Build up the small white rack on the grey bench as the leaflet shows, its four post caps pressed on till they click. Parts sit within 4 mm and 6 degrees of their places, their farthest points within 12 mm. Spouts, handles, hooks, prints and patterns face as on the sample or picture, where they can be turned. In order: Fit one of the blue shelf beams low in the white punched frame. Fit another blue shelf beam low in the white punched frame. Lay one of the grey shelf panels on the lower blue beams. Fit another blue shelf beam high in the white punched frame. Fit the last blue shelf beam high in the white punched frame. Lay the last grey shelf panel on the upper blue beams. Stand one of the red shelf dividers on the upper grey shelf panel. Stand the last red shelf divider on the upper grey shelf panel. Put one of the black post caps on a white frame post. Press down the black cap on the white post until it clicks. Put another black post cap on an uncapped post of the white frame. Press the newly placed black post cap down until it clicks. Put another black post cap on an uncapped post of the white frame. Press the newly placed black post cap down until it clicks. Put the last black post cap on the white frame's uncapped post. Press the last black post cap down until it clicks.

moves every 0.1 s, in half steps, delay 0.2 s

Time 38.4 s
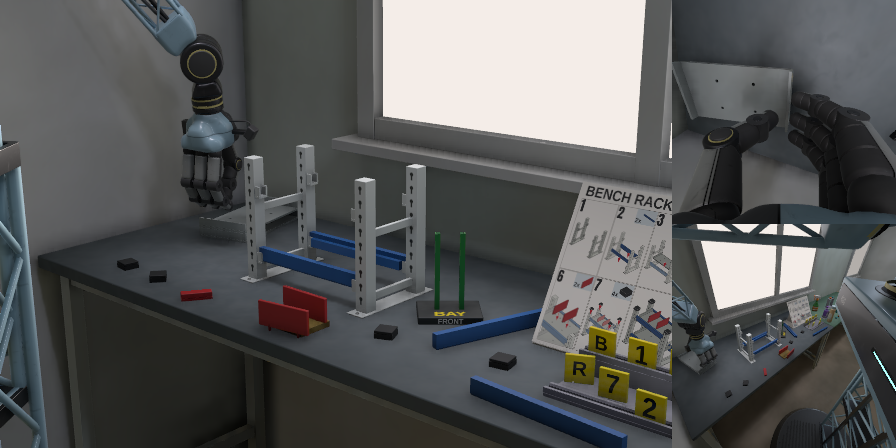C516 R445634756507599513453515413014t500480676i530518678m500518678r470518678e372478716

R497528500
R498528499t500501500i500499500m500499500r500499500
R501526498t500504500i500496500m500496500r500496500
R500520500m500496500
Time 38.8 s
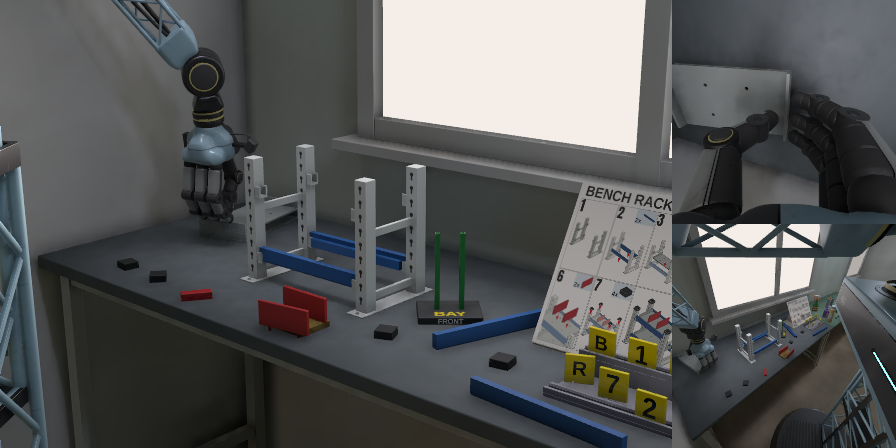C516 R445641756507599512452514413014t500480676i530518678m500518678r470518678e373484715

R500512500t500504500i500496500m500496500r500496500
Rt500504500i500496500m500496500r500496500
Rt500504500i500496500m500496500r500496500
Rt500504500i500496500m500495500r500495500
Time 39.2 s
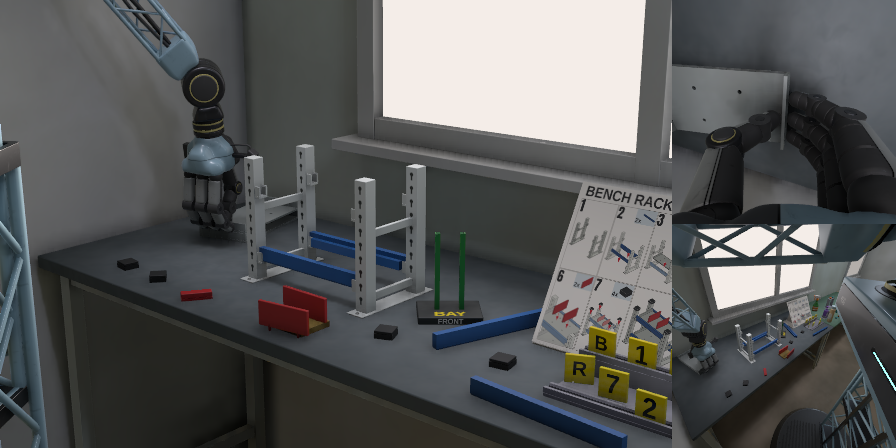C516 R445645756507599512452514413007t500484676i530514678m500514678r470514678e373488715

Rt500501500i500501500m500499500r500499500
Rt500509496i500496498m500495498r500495498
R500492500t500519490i500491495m500491495r500491495
R500482500t500526485i500487494m500486493r500486493
R500472500t500525487r500487494
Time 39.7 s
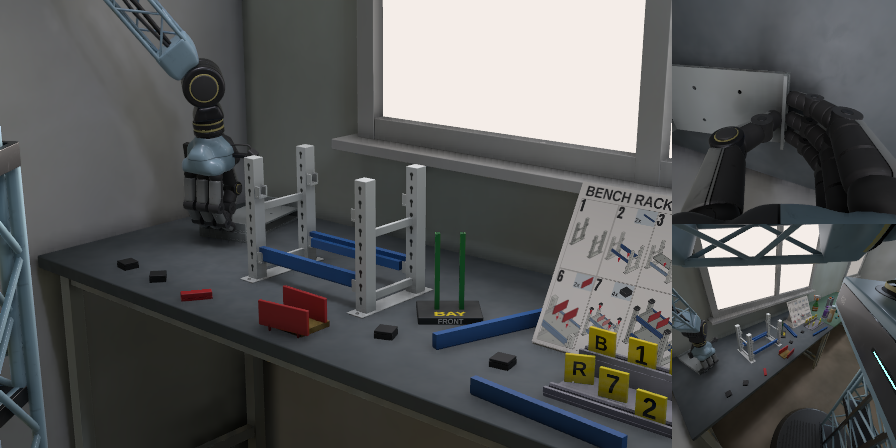C516 R445645756507599512452514413002t500486676i530512678m500511678r470511678e374488715

R500468500
R500466500
R500468500
R500472500
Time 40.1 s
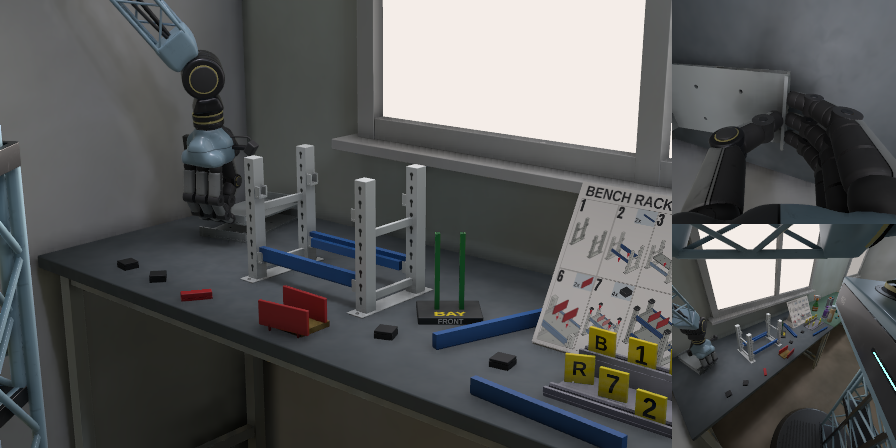C516 R445640756507599512452514413000t500488675i530511677m500510677r470510677e373483716

R500476500
R500488500
R500496500
hold
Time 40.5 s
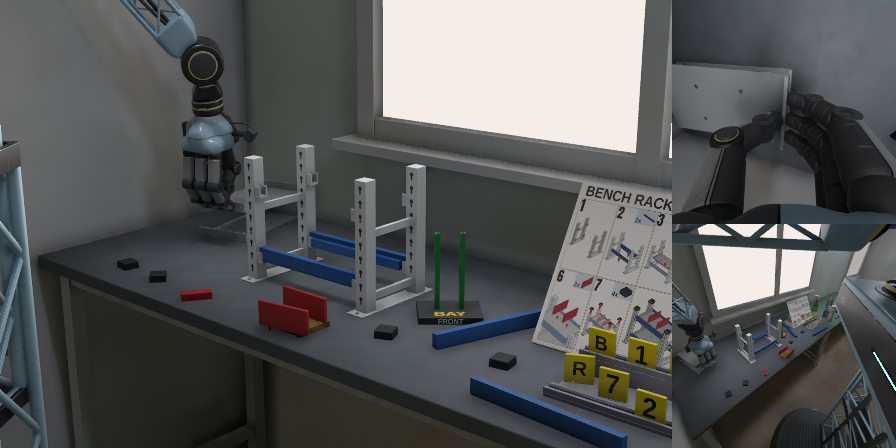C516 R445634756507599512452514413000t500488675i530511677m500510677r470510677e371478716

hold
R500482497503502500500
R499464492503504500500
R499440482502510501500
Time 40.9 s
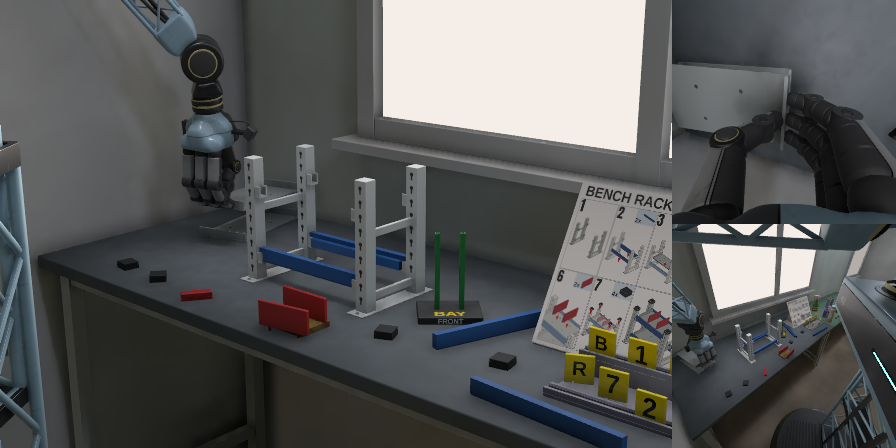C516 R445633756507599511452513413000t500488675i530511677m500510677r470510677e371478716

R498424466500518503500
R501410453501526506500
R504404440501534508500
R512400436503538510500
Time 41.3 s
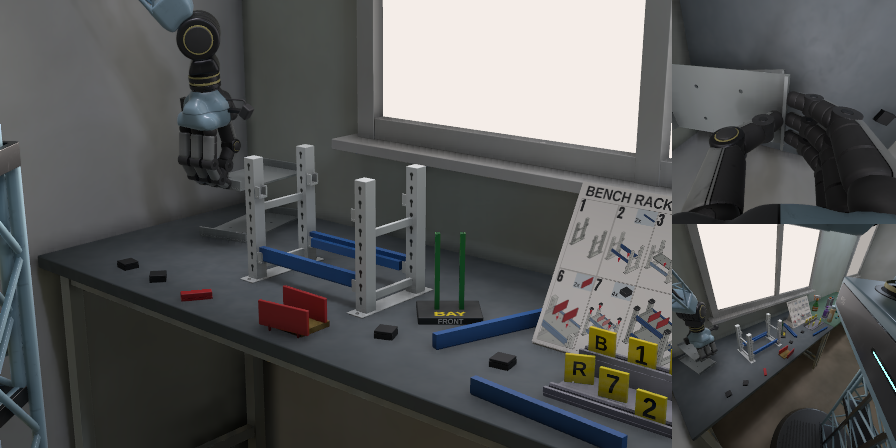C516 R445620750507599512443514419000t500488675i530511677m500510677r470510677e369466715

R522400436501540511500
R536400440500544513500
R547404443501546516500e533430480
R557418443501550516500
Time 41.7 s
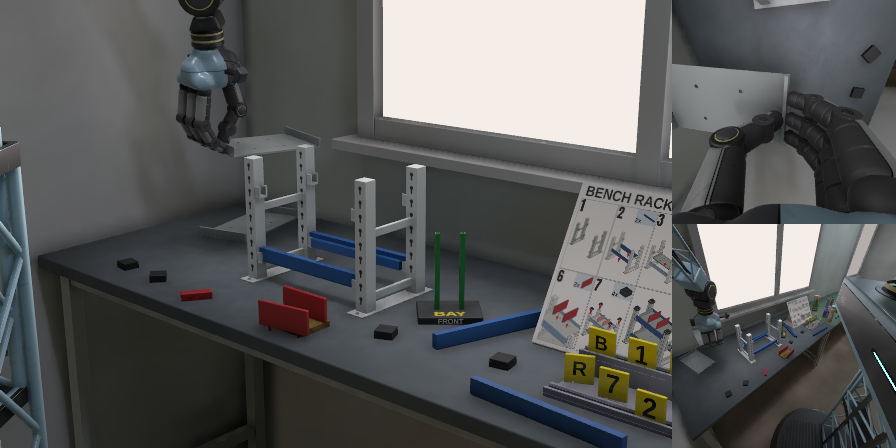C516 R448598737503599513422510439000t500488675i530511677m500510677r470510677e370445712

R561438444499552517500
R564460443499554517500
R563476448501554516500
R557494448499554514500
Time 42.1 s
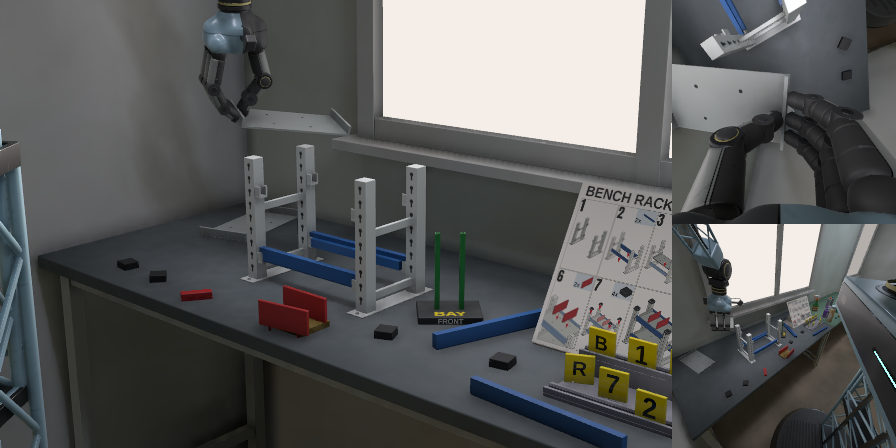C516 R460583725496599514404500472000t500488675i530511677m500510677r470510677e380433708

R552506449498554516500
R548512454497552518500
R546512457495548516500
R542510462493548515500
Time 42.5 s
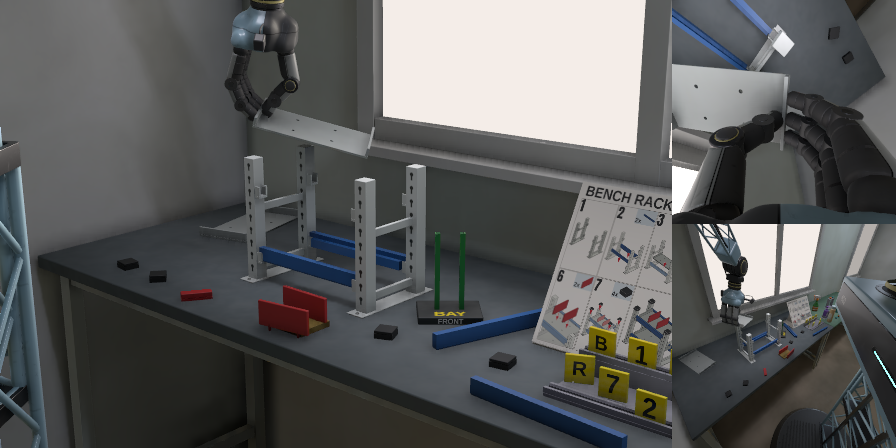C516 R472582714490598516402488513000t500488675i530511677m500510677r470510677e394433706

R538512464493546515500
R533516467497544510500
R529522472499542504500
R521532476499536502500
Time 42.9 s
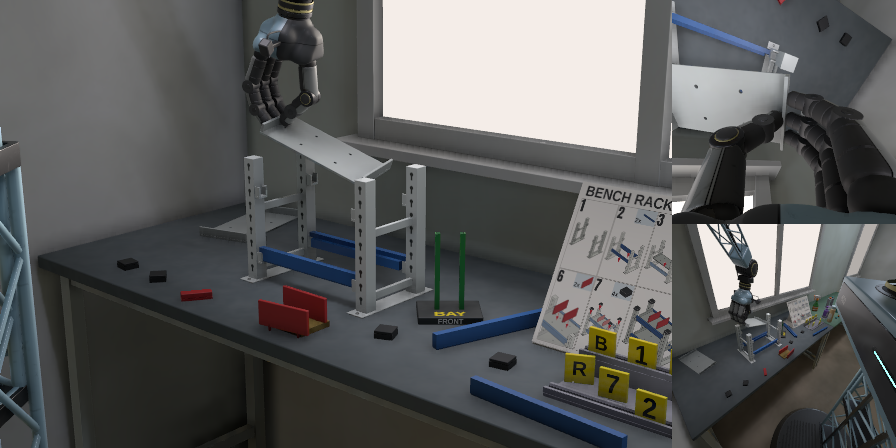C516 R481585706484597517415478547000t500488675i530511677m500510677r470510677e407437704

R516542482498526499500
R513552487500514497500
R510554490e519546505
R509552492e516548505
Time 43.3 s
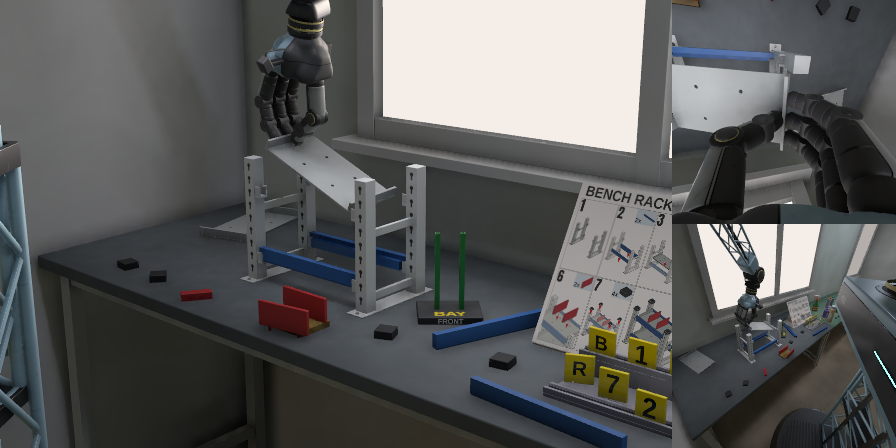C516 R485593701487597520429477566000t500488675i530511677m500510677r470510677e414443704

R510548490
R509542489
R507536490
R506530495
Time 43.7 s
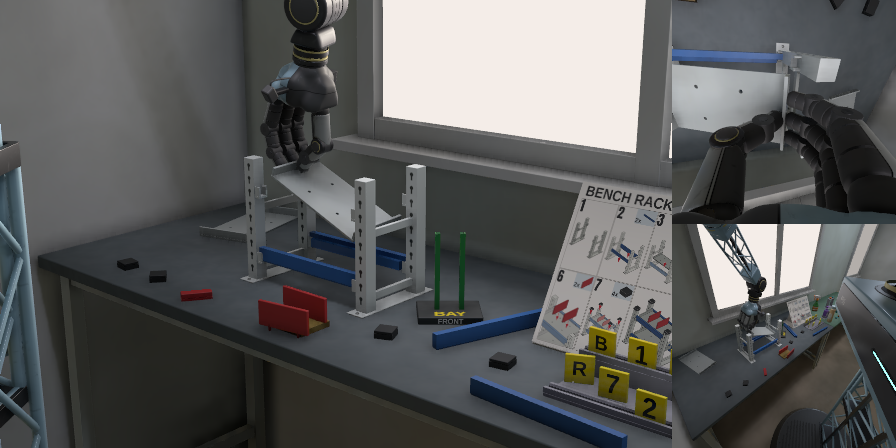C516 R487604699487597520429477567000t500488675i530511677m500510677r470510677e418452704

R504526495500500500500
R502516497
hold
hold
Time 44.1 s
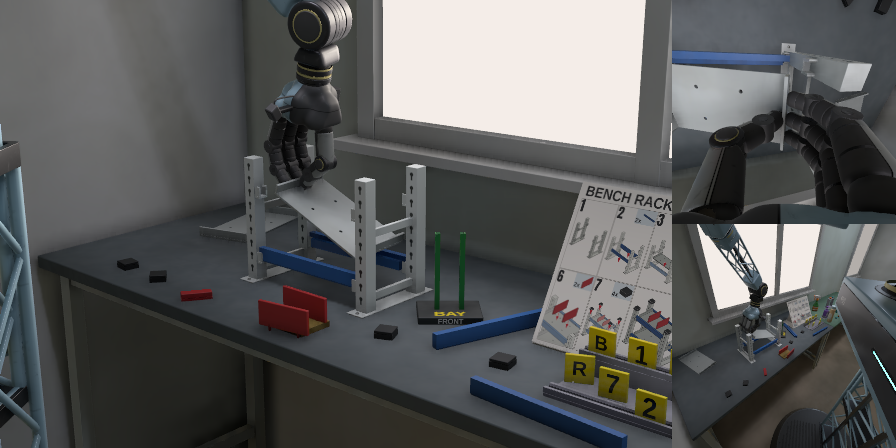C516 R489611698487597520429477567000t500488675i530511677m500510677r470510677e422458704

hold
R500498500
hold
hold
R502508497498500499500
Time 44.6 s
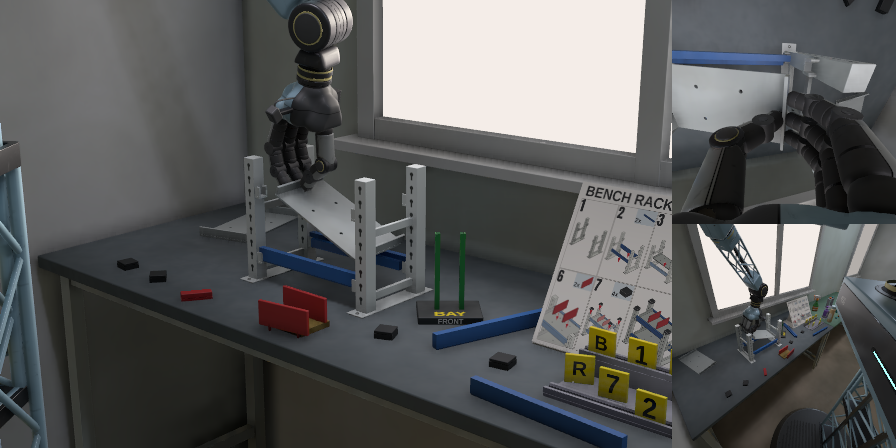C516 R489611698487597520429477566000t500488675i530511677m500510677r470510677e422458704

R504520495497500498500
R502528497495500496500
R498528499496500495500
R493524500495500494500
R491520498492500494500
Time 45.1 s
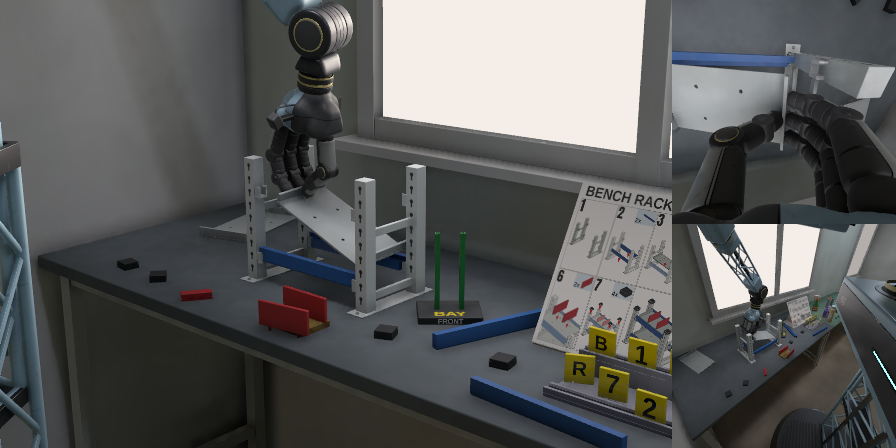C516 R489615697488598519429479567000t500488675i530511677m500510677r470510677e422462704

R492522504488498493500
R494526508485498496500
R497526508493498502500t500524487i500489496m500486494
R500526503504498511500
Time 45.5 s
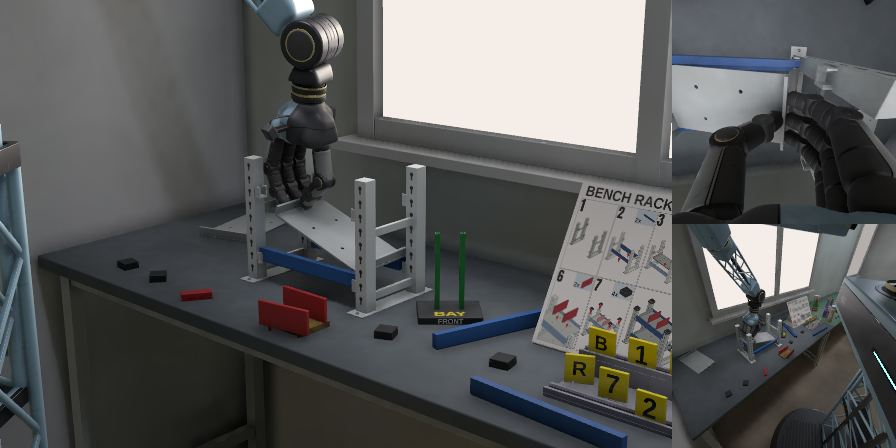C516 R488620697492599513428485567000t500488675i530511677m500510677r470510677e418466707

R502530501515500519500
R500538500520500523500
R499540502518500519500
R500538503513500513500i500487494m500485493
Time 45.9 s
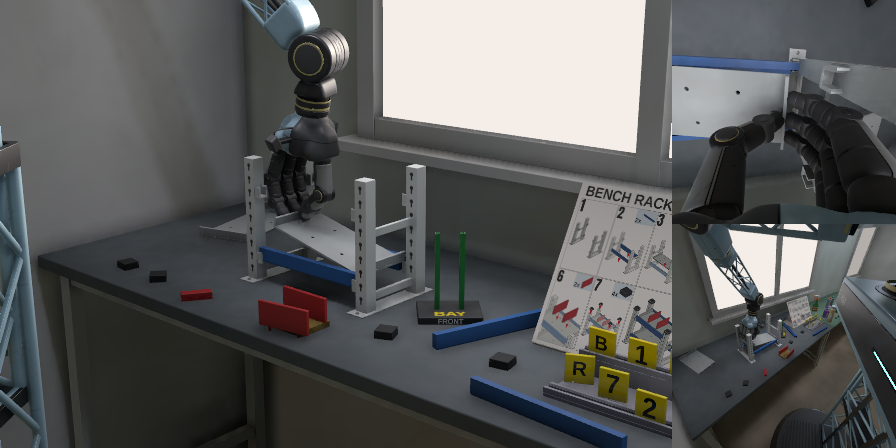C516 R487626698485598514428479566000t500489674i530511678m500511677r470510677e423472705

R499532502507500508500
R499522502t500521490i500485494r500486494
R497512500
hold
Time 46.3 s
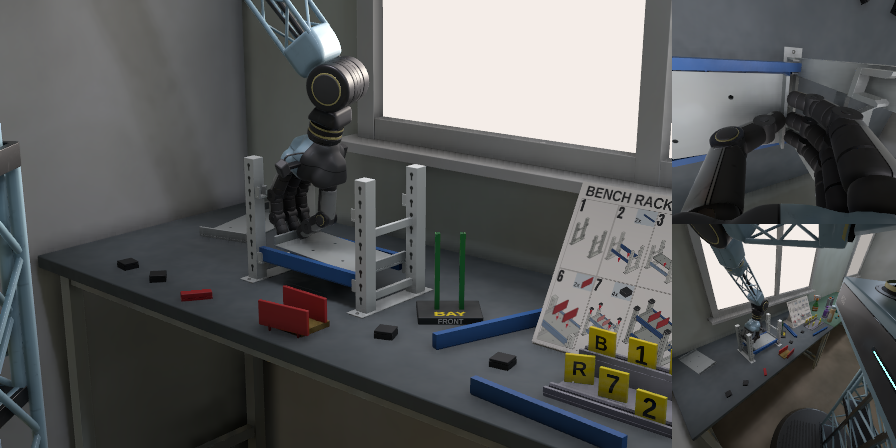C516 R487634699475594523431466564000t500490673i530512678m500511678r470511678e434479699

hold
hold
R494498501506500505500t500511495i500493497m500492497r500493497
R489496501513502510500t500500499i500501500m500500501r500500501
